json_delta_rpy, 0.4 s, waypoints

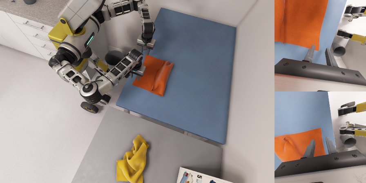R 439 -73 911, 0 0 -100, -100 2 0, 36. L 432 147 911, 0 -1 -100, -100 3 0, 36. Base. Camera 597 -541 1719, -12 42 -90, 94 34 3

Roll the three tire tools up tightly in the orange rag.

{"right": {"position": {"x": -2.2, "y": -0.4, "z": -39.6}}, "left": {"position": {"x": 11.9, "y": -0.7, "z": -39.5}}, "base": {"forward": 0.1, "left": 0.1, "turn_left": 0.0}}
